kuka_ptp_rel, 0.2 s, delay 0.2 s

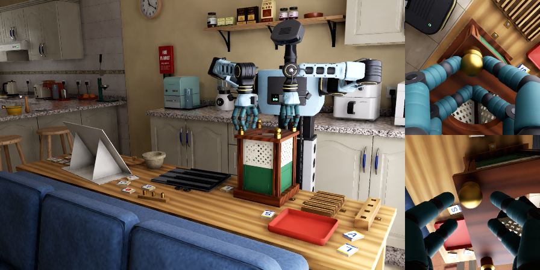R joints 110 12 -107 65 -66 87 68, 549 -47 301, 0 0 -100, -95 31 0, 39, tips 18 -28 131, 19 28 131, -19 27 131, -19 -27 131. L joints 106 37 -93 110 104 -92 -73, 416 97 300, -1 0 -100, 82 57 0, 19, tips 19 17 131, 19 -18 131, -19 -5 127, -19 5 127. Torso joints 719. Base. Camera 1854 474 556, -86 -47 -20, -48 88 -2

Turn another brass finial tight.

R: GRIP(38.8)
L: PTP_REL {A1 -0.09, A2 -0.02, A3 0.09, A4 -0.03, A5 -0.05, A6 -0.06, A7 0.02}
L: GRIP(3.6)
